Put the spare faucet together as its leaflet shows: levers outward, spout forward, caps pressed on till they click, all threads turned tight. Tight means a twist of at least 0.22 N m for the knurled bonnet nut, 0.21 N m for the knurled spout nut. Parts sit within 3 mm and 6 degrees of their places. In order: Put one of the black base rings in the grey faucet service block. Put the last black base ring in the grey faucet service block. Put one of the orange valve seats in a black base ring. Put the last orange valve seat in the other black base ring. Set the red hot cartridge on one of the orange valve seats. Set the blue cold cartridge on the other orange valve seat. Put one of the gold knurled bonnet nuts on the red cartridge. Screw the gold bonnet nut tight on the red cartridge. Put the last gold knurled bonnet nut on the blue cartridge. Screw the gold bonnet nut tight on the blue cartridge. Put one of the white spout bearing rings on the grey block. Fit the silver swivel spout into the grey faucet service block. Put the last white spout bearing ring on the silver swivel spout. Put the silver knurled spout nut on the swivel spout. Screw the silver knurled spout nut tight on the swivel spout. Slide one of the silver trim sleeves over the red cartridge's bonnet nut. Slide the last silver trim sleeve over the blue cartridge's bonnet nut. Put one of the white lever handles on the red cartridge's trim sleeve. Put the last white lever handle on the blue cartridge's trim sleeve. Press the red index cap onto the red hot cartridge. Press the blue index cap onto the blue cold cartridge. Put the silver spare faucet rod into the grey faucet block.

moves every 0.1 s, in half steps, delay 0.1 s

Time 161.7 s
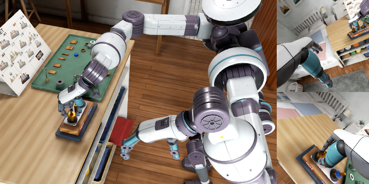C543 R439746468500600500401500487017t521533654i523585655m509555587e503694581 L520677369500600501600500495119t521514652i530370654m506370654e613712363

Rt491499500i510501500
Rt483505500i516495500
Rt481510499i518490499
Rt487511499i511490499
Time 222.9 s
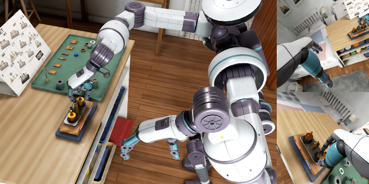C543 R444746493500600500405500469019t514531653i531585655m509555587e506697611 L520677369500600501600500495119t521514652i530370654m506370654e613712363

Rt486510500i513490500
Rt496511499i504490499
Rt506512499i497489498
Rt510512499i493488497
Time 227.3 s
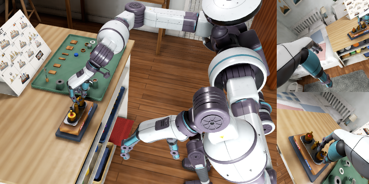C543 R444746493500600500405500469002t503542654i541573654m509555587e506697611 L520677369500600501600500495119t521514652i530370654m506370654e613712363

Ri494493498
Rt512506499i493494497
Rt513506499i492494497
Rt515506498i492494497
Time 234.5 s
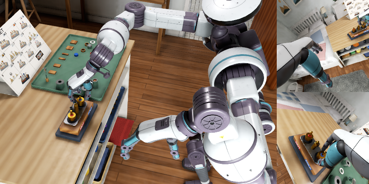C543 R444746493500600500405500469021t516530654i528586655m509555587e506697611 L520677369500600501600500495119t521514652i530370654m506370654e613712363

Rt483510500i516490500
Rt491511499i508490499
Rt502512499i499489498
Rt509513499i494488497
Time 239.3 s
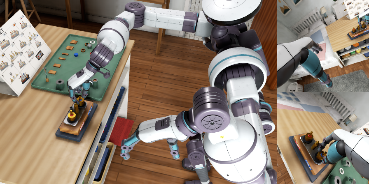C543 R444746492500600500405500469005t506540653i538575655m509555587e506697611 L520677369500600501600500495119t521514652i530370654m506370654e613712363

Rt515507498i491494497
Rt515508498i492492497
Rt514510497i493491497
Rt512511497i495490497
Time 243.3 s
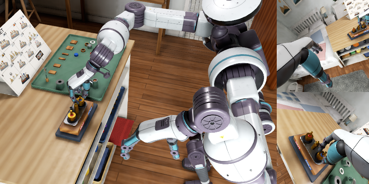C543 R444746492500600500405500469008t508538654i535578655m509555587e506697611 L520677369500600501600500495119t521514652i530370654m506370654e613712363

R500502500t515508498i492492497
Rt514510497i493491497
Rt512512497i495490497
Rt505499500i496502500
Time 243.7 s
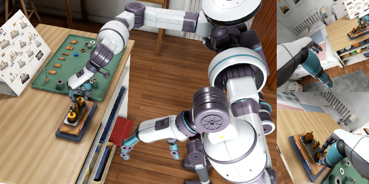C543 R444747492500600500405500469014t520533654i525581655m509555587e506697611 L520677369500600501600500495119t521514652i530370654m506370654e613712363

Rt502496500i498504500
Rt500496500i500505500
Rt495497500i505503500
Rt487502500i512499500
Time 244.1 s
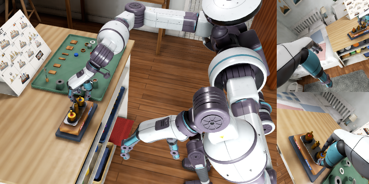C543 R444747493500600500405500469021t521530654i525586655m509555587e506697611 L520677369500600501600500495119t521514652i530370654m506370654e613712363

Rt481507500i517493500
Rt482510500i516490500
Rt491511499i508490499
Rt502512499i499489498
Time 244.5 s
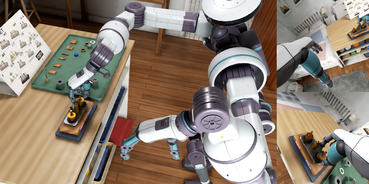C543 R444747493500600500405500469008t500538654i543577655m509555587e506697611 L520677369500600501600500495119t521514652i530370654m506370654e613712363

Rt509513499i493488497
Rt512508500
Rt511506500
Rt512506500i495493498
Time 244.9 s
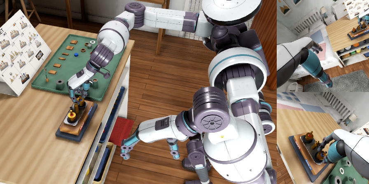C543 R444747493500600500405500469002t503542653i540574654m509555587e506697611 L520677369500600501600500495119t521514652i530370654m506370654e613712363

Rt512506499i493494497
Rt514506499i492494497
Rt515507498i491494497
Rt515508498i491493497
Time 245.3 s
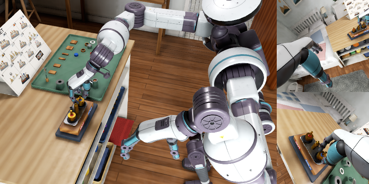C543 R444747492500600500405500469010t509537654i534579655m509555587e506697611 L520677369500600501600500495119t521514652i530370654m506370654e613712363

Rt515510497i492491497
Rt513511497i494490497
Rt506500500i495501500
Rt503498500i497503500
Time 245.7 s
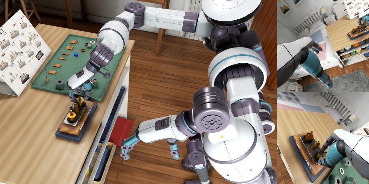C543 R444747492500600500405500469016t520533654i524582655m509555587e506697611 L520677369500600501600500495119t521514652i530370654m506370654e613712363

Rt501496500i499505500
Rt498497499i502503499
Rt491500499i510500499
Rt483505500i516495500
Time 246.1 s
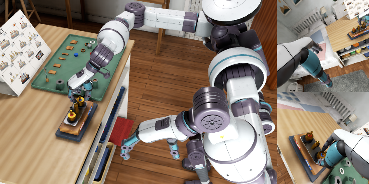C543 R444747492500600500405500469021t518530653i526586654m509555587e506697611 L520677369500600501600500495119t521514652i530370654m506370654e613712363

Rt481509500i517491500
Rt487510500i511490500
Rt498511500i503490499
Rt507513499i496489498
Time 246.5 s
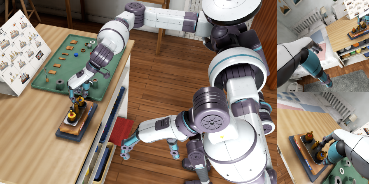C543 R444747493500600500405500469006t500539654i543575654m509555587e506697611 L520677369500600501600500495119t521514652i530370654m506370654e613712363

Rt511513499i493488497
Rt511507500i494492498
Rt511506500i494493498
Rt512505499i494494497
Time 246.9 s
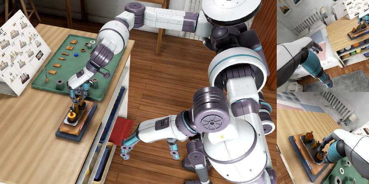C543 R444747493500600500405500469003t504541654i540574655m509555587e506697611 L520677369500600501600500495119t521514652i530370654m506370654e613712363

Rt513506499i492494497
Rt514506498i491494497
Rt515508498i491493497
Rt515509497i492492497
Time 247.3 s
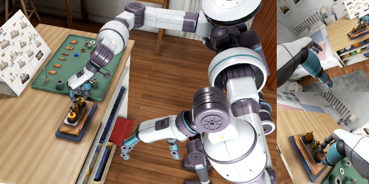C543 R444747492500600500405500469012t512535654i532579655m509555587e506697611 L520677369500600501600500495119t521514652i530370654m506370654e613712363

Rt513511497i493490497
Rt511512497
Rt504499500i497502500
Rt501496500i499505500
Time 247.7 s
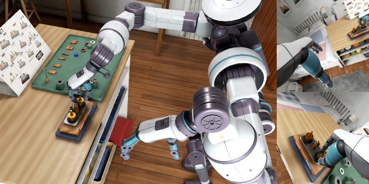C543 R444747492500600500405500469015t522533654i523582655m509555587e506697611 L520677369500600501600500495119t521514652i530370654m506370654e613712363

Rt499496499i501505499
R500502500t493498499i506502499
Rt486503500i514497500
Rt481508500i518492500
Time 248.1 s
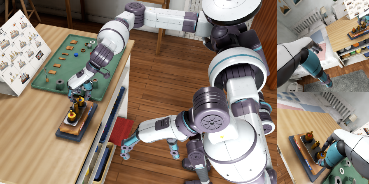C543 R444747493500600500405500469020t515530653i529586654m509555587e506697611 L520677369500600501600500495119t521514652i530370654m506370654e613712363

Rt483510500i515490500
Rt493511500i506490500
Rt504512500i498489499
Rt510513499i493488497
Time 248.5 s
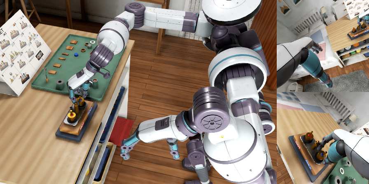C543 R444747493500600500405500469003t501541654i543574655m509555587e506697611 L520677369500600501600500495119t521514652i530370654m506370654e613712363

Rt511508500
Rt511506500i494492497
Rt512506499i494493497
Rt513506499i493494497
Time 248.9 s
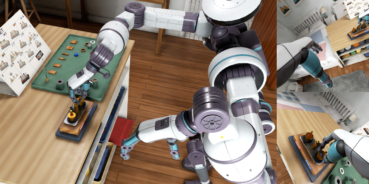C543 R444747493500600500405500469004t504541654i540574655m509555587e506697611 L520677369500600501600500495119t521514652i530370654m506370654e613712363

Rt514506498i492494497
Rt515507498i491493497
Rt515508498i491492497
Rt514510497i492491496
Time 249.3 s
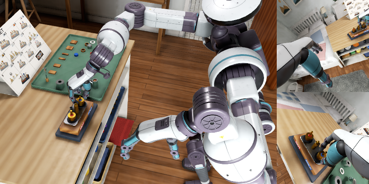C543 R444747492500600500405500469013t513534654i531580655m509555587e506697611 L520677369500600501600500495119t521514652i530370654m506370654e613712363

Rt512512497i494490497
Rt506500499i495501499
Rt503498500i498503500
Rt500496500i499504500
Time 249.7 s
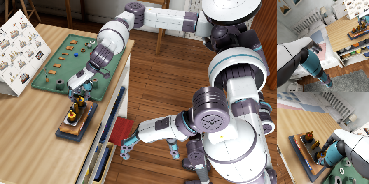C543 R444747493500600500405500469018t521531654i523584655m509555587e506697611 L520677369500600501600500495119t521514652i530370654m506370654e613712363

Rt497498500i504503500
Rt489501500i511499500
Rt482506500i517494500
Rt481510500i517490500
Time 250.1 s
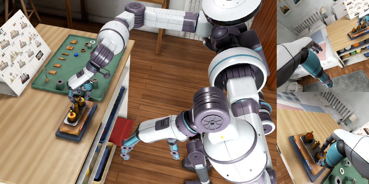C543 R444747492500600500405500469018t511531654i534584655m509555587e506697611 L520677369500600501600500495119t521514652i530370654m506370654e613712363

Rt489511499i510490499
Rt500511500i501490499
Rt508512500i494489498
Rt510512499i493489497
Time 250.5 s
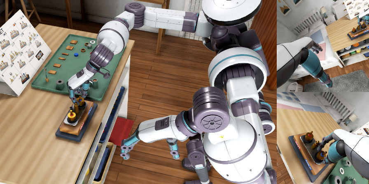C543 R444747493500600500405500469002t502542654i542573654m509555587e506697611 L520677369500600501600500495119t521514652i530370654m506370654e613712363

Rt511507500i494492498
Rt512505500i495493498
Rt513505499i494494497
Rt513506499i492494497
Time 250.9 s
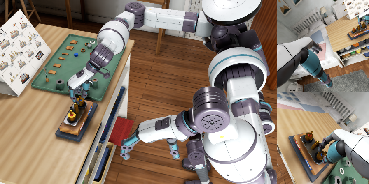C543 R444747493500600500405500469005t506540654i539575655m509555587e506697611 L520677369500600501600500495119t521514652i530370654m506370654e613712363

Rt514507498i491494496
Rt514508498i491493497
Rt514509497i492492497
Rt513510497i494490497
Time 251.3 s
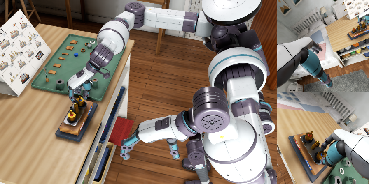C543 R444747493500600500405500469013t515535654i529581655m509555587e506697611 L520677369500600501600500495119t521514652i530370654m506370654e613712363

Ri496490497
Rt504498500i497503500
Rt502495500i499505500
Rt499496500i501505500
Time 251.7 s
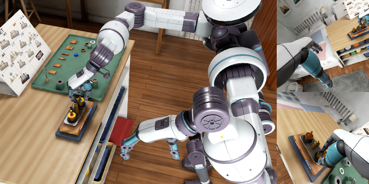C543 R444747493500600500405500469017t521532654i523584655m509555587e506697611 L520677369500600501600500495119t521514652i530370654m506370654e613712363

Rt493498500i508502500
Rt485504500i515497500
Rt481509500i518491500
Rt485511500i513490500
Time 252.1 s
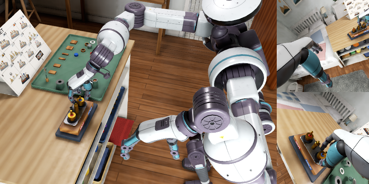C543 R444747492500600500405500469016t507532654i538583655m509555587e506697611 L520677369500600501600500495119t521514652i530370654m506370654e613712363

Rt495511499i504490499
Rt505512499i496489498
Rt510512499i493488497
Rt511507500i495492498
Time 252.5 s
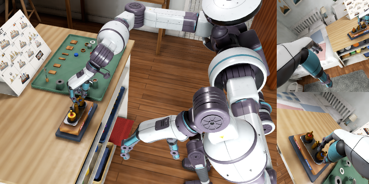C543 R444747493500600500405500469001t503543653i541573654m509555587e506697611 L520677369500600501600500495119t521514652i530370654m506370654e613712363

Rt511506500i495493498
Rt512505500i494494498
Rt512505499i492494497
Rt514506498i492494496
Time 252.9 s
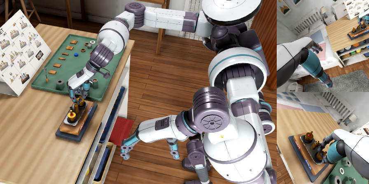C543 R444747493500600500405500469006t506539654i537576655m509555587e506697611 L520677369500600501600500495119t521514652i530370654m506370654e613712363

Rt514507497i491493496
Rt515509498i492492497
Rt514510497i493491497
Rt512512497i495490497
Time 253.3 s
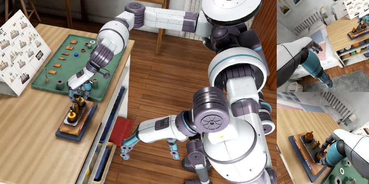C543 R444747493500600500405500469014t517534654i527581655m509555587e506697611 L520677369500600501600500495119t521514652i530370654m506370654e613712363

Rt505499500i496502500
Rt502496500i498504500
Rt500495500i500505500
Rt495497500i505503500
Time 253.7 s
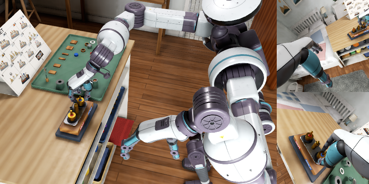C543 R445747492500600500405500469019t521530654i523585655m509555587e506697611 L520677369500600501600500495119t521514652i530370654m506370654e613712363

Rt487502500i512499500
Rt482507500i518493500
Rt483511500i516490500
Rt492511499i509490499
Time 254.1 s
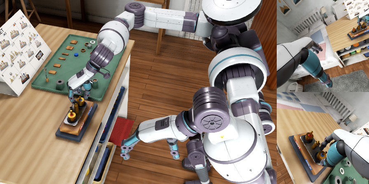C543 R444747493500600500405500469013t503534654i541580655m509555587e506697611 L520677369500600501600500495119t521514652i530370654m506370654e613712363

Rt502512499i499489498
Rt509512499i494488497
Rt511508500i493491498
hold
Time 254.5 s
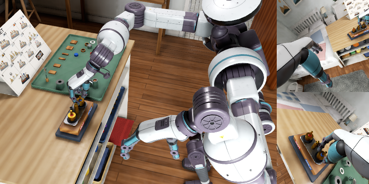C543 R444747493500600500405500469001t503542653i541573654m509555587e506697611 L520677369500600501600500495119t521514652i530370654m506370654e613712363

Rt511506500i494493498
Rt512506499i493494497
Rt514505499i492494497
R500502500t515506498i491494496
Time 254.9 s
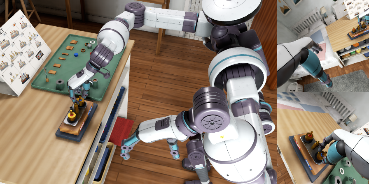C543 R444747492500600500405500469007t506539653i536577655m509555587e506697611 L520677369500600501600500495119t521514652i530370654m506370654e613712363

Rt515508498i491493497
Rt515509498i492492497
Rt514511497i494490497
Rt508499500i495501500
